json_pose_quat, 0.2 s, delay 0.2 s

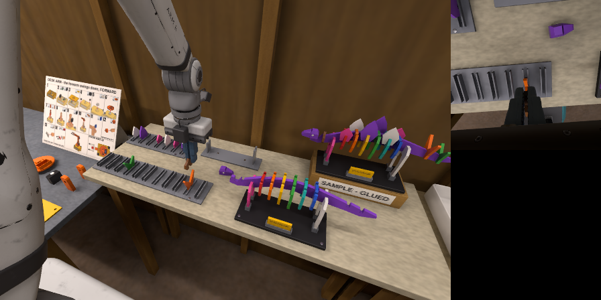R 493 74 101, -1 1 -100, 0 -100 -1, 5. Base. Camera 109 -178 471, 74 29 -61, 37 -93 1
{"arm": {"position": [0.493, 0.074, 0.101], "rotation": [0.005, -1.000, 0.001, 0.004], "gripper": 0.005}, "base": [0.000, 0.000, 0.000]}

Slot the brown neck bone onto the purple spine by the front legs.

{"arm": {"position": [0.497, -0.022, 0.124], "rotation": [0.002, -1.000, 0.000, 0.003], "gripper": 0.000}}
